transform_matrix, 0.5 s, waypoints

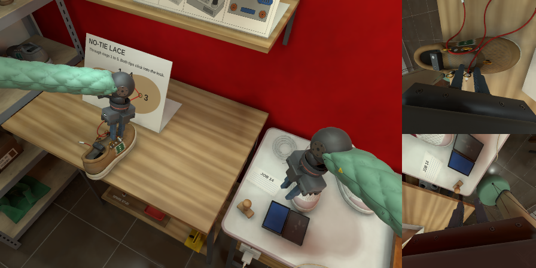R 570 -431 196, -11 24 -97, -90 -44 0, 24. L 706 182 98, -33 17 -93, 81 -46 -37, 23. Base. Camera 151 -287 928, 60 16 -79, 24 -97 -1
right matrix: 0.428 -0.897 -0.113 0.570 -0.865 -0.443 0.235 -0.431 -0.261 -0.003 -0.965 0.196; gripper: 0.024
left matrix: 0.491 0.808 -0.327 0.706 0.871 -0.460 0.172 0.182 -0.011 -0.369 -0.929 0.098; gripper: 0.023
base: 0.000 0.000 0.000

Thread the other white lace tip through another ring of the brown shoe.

left matrix: 0.490 0.808 -0.327 0.700 0.871 -0.459 0.172 0.161 -0.011 -0.369 -0.929 0.111
